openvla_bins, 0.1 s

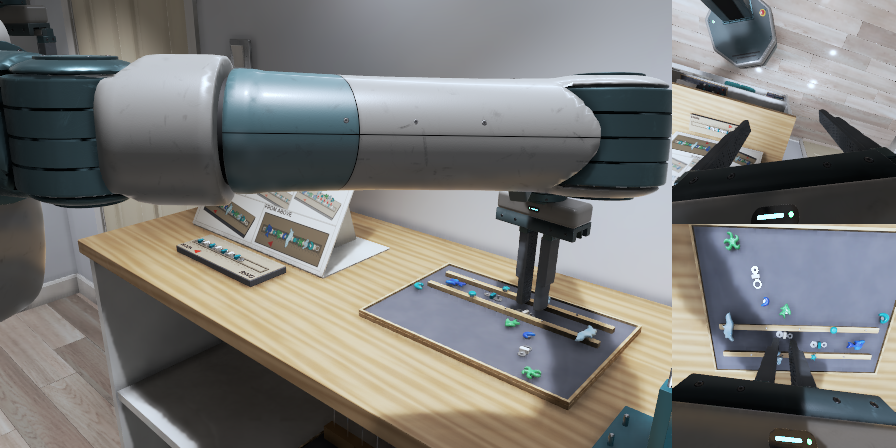R 305 115 911, 1 94 34, -63 -26 73, 19. L -553 -212 1043, 1 94 34, -94 -11 32, 128. Base. Camera 456, -1 -94 -34

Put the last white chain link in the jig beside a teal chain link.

128 129 128 128 128 128 37 128 128 128 128 128 128 255 128 128 128
